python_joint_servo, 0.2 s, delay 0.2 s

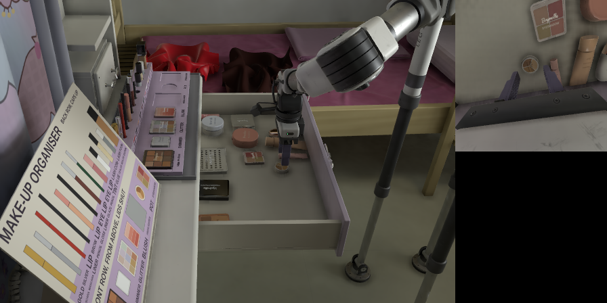R joints -41 86 134 129 124 60 92, 512 -88 53, 0 0 -100, -17 -99 0, 49. Torso joints 668. Base. Camera 884 899 804, -17 -80 -58, -98 20 2
arm.servo_j([-0.718, 1.504, 2.331, 2.243, 2.156, 1.053, 1.599])
arm.gripper.move(0.049)
torso.move(0.668)
base.move(0.000, 0.000, 0.000)

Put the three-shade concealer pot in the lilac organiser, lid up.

arm.servo_j([-0.715, 1.493, 2.343, 2.229, 2.168, 1.046, 1.599])
